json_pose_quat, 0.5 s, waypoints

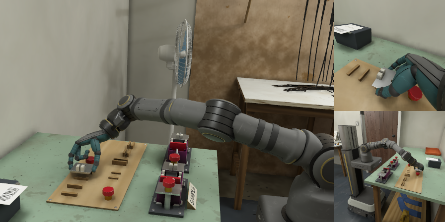R 667 -85 36, 2 57 -82, 100 -3 0, 35, tips 12 7 105, 12 72 105, 5 37 55. Base. Camera 386 771 485, 6 -95 -30, -99 -8 6
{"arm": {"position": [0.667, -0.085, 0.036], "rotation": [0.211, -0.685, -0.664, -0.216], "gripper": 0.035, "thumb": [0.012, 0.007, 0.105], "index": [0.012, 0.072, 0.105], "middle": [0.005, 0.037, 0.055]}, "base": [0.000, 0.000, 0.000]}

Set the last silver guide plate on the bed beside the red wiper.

{"arm": {"position": [0.634, -0.102, 0.091], "rotation": [0.152, -0.823, -0.481, -0.259], "gripper": 0.020, "thumb": [0.014, 0.028, 0.102], "index": [0.014, 0.051, 0.103], "middle": [0.005, 0.038, 0.052]}}
